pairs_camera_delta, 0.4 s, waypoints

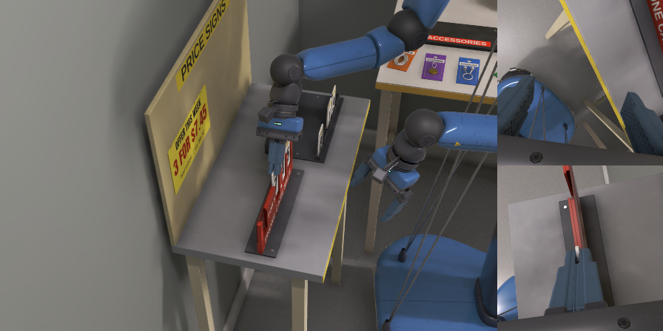R 59 8 1566, -11 97 21, -96 -16 24, 2. L 269 71 1502, -33 65 69, -56 -72 41, 94. Base. Camera 1246, -5 -71 -70

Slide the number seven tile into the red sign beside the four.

R: position x=+1 y=+9 z=+9 rotation rx=+0.0 ry=+0.1 rz=+0.0 grip=-2 | L: position x=+0 y=+0 z=+0 | base forward=+0 left=+0 turn_left=+0.0
